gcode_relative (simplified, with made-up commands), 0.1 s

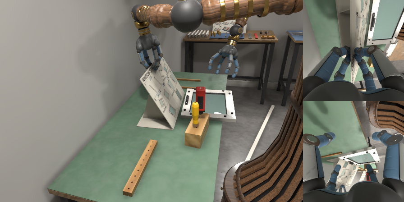R 348 -367 95, 26 46 -85, -31 87 38, 149, tips 0 -84 179, 85 0 179, 0 84 179, -84 0 179. L 725 13 249, -19 0 -98, -70 -70 13, 9, tips 0 15 177, 14 0 179, 2 -13 177, -14 3 177. Base. Camera 442 1147 653, 23 -86 -46, -97 -23 -6

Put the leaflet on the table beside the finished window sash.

T1 G91 G1 X0.0 Y0.0 Z0.0 A0.0 B0.0 C0.0 S149.3
T2 G91 G1 X0.0 Y0.0 Z0.0 A0.0 B0.0 C0.0 S19.3
T2 M100 (thumb) 0.0 4.5 1.0
T2 M100 (index) 5.3 0.1 1.0
T2 M100 (middle) -0.1 -5.3 1.0
T2 M100 (ring) -4.4 -1.0 1.0
